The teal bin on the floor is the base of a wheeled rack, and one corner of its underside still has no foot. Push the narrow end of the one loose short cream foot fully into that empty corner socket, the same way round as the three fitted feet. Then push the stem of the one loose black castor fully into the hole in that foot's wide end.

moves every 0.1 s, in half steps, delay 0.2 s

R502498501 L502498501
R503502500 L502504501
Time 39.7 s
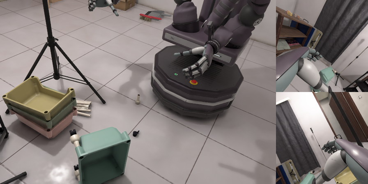C540 R470610539527525407415462465114t515476637i521609641m504609641r487610636l472611618e515530599 L558620442409538485485503599114t515524637i521391641m504391641r487390636l472389618e631518489

R503514500e500518500 L502516501e500518500
R503532500e500536500 L502534501e500536500
R500552500e497554500 L501552498e498554499
R500566500e493566499 L501566498e490564494
R500568500e493566499 L501568498e490566494
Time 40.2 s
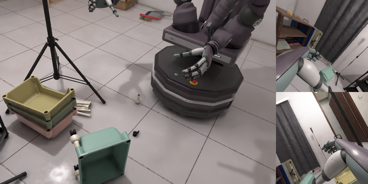C540 R470613539527525407415462465114t515476637i521609641m504609641r487610636l472611618e514534599 L558624443409538485485503599114t515524637i521391641m504391641r487390636l472389618e631522489

R502564501e496564499 L503566500e491564495
R503558500e500560500 L502558501e498560499
R503554500e500558500 L502556501e502558501
R503552500e503556500 L502552501e504556501
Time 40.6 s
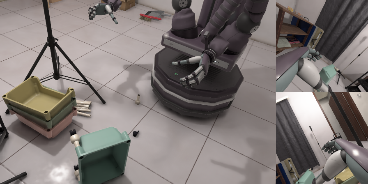C540 R469624539527525407415462465114t515476637i521609641m504609641r487610636l472611618e513545599 L558634442409538485485503599114t515524637i521391641m504391641r487390636l472389618e630532488

R502544501e507550501 L502544501e510550506
R502528501e510536501 L503530500e512536508
hold
L501504498
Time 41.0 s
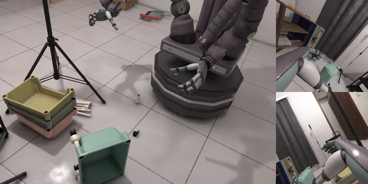C540 R470632539527525407415462465114t515476637i521609641m504609641r487610636l472611618e514552599 L558642442409538485485503599114t515524637i521391641m504391641r487390636l472389618e631540488

hold
hold
hold
hold
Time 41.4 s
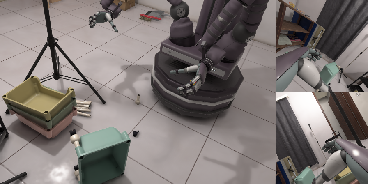C540 R470633539527525407415462465114t515476637i521609641m504609641r487610636l472611618e515553599 L558643442409538485485503599114t515524637i521391641m504391641r487390636l472389618e631541489

Li498500500m500514500r500506501l500501500
Li496500500m500548486r500533497l499519507
Li495500500m501566461r502570470l500557501
Li496500500m502555446r504568442l504577470
Lm502526460r502539443l507557441
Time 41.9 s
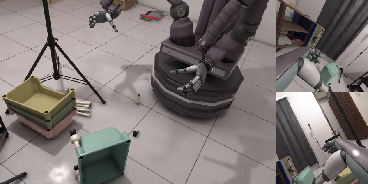C540 R470633539527525407415462465114t515476637i521609641m504609641r487610636l472611618e515553599 L558643442409538485485503599095t515525637i517391641m504438626r489428631l471413625e631541489

Lr501510469l505521447
Lm501502491r501501492l502500475
Lr501501494l501500494
Ll501499496
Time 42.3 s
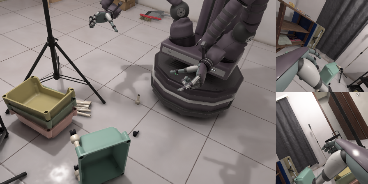C540 R470633539527525407415462465114t515476637i521609641m504609641r487610636l472611618e515553599 L558643442409538485485503599082t515525637i515391641m506464585r491468576l477469566e631541489

Ri501500500r500494501l500499500
Rm501500500r500467497l499481507 Ll500499498
Ri502500500m502500500r502430470l500443501 L502498501
Ri502500500r504432442l504423470
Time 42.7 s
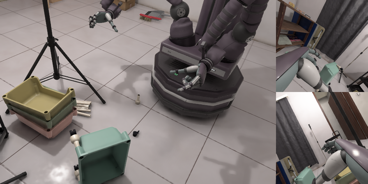C540 R470633539527525407415462465114t515476637i522609641m504609641r487599637l472606620e515553599 L558643442409538485485503599082t515525637i515391641m507465580r492468570l478468563e631541489

Rr502461443l507443441
Rr501490469l505479447
Rr501499492l502500475
Rr501499494l501500494
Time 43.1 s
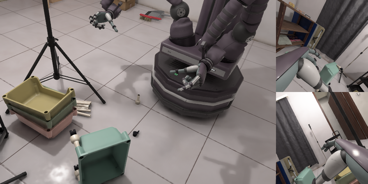C540 R470633539527525407415462465114t515475637i524609641m506609641r491533576l477530571e515553599 L558643442409538485485503599082t515525637i515391641m507465580r492468570l478468563e631541489

R501504498503500500500t500508502i500491500m500491500l501501496 L500506503501502498500t500492502i500510500
R504516493512498495500t500511502i500488500m500488500 L498522506505506491500t500489502i500512500
R504534485525496489500t500514502i500489500m500488500l500501498 L495546512510510479500t500486502i500512500
R506556474538494483500t500512501i500489500m500488500 L490572521517516467500t500488501i500512500
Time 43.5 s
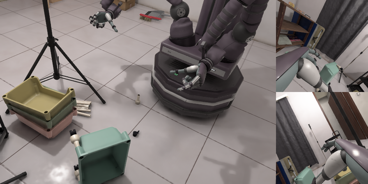C540 R470634539528526407415463464106t515481639i524601641m506602641r492532571l478532563e515553599 L558644443409539486486503599072t515519639i515399641m507465580r492468570l478468563e631541489

R507572470549494479500i500488500m500488500 L487592528522524458500i500512500
R510584464558494475500i500488500m500488500 L482606537526532454500i500512500
R510590464563494475500i500488500m500488500 L481610544529538454500t500496498i500512500
R511594465567496473500t500503497i500495500m500495500 L480606551532544456500t500491499i500512500
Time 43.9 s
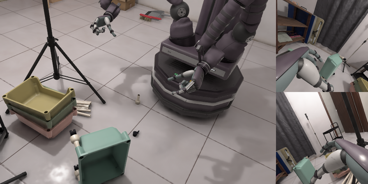C540 R471645535535542416413481455078t515494642i524587641m506587641r492532570l478532563e516551596 L557658447417556500496495600052t515507640i515414641m507465580r492468570l478468563e628543488

R510594467567498473500t500509499i500495500m501495500 L479602556532550462500t500489500i500511500
R510594469569500474500t500511500i500497500m501497500 L478594560533554468500t500489500i500505500
R510596469568504476500t500502501 L477586564532558475500t500490500i500504500
R510596467569508477500t500512500i499491498m500491498r500501497l500501498 L477576567530562481500t500492500
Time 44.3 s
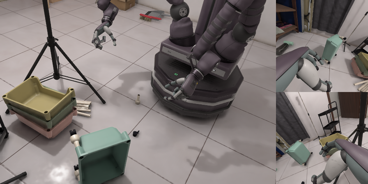C540 R473661531545562435413512451063t515501639i524579641m507579641r492532570l478532563e516550589 L554675457435570529518477596035t515496640i515427641m507465580r492468570l478468563e624548483

R509598465568514482500t500503500i500499500m500499500r500501500l499500500 L477568570529564488500t500499500i500508499m500500499r500499499l500500499
R505598457567522486500t500503499l500500501 L476562574528566492500t500504500i500501500r500499500l499500500
R502600452560532494500l500500501 L477558577525566498500t500499500i500499500l499500500
R499602439553542506500t500499500 L474552580521568502500t500493500i500504499r499500500
